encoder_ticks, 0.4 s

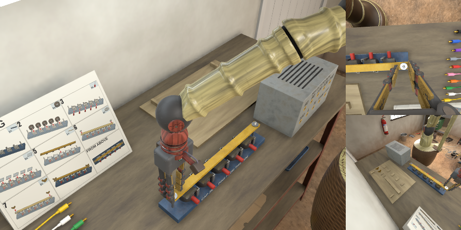R joints -61 25 24 76 0 54 51, 354 578 953, 0 0 -100, -16 99 0, 30. Torso joints 190. Base. Camera -99 910 1740, 60 -44 -67, -59 -81 0
1358,2332,2325,2909,2051,2667,2631,30,190,0,0,2048

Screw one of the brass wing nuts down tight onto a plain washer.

1414,2286,2331,2947,2052,2671,2575,36,190,0,0,2048
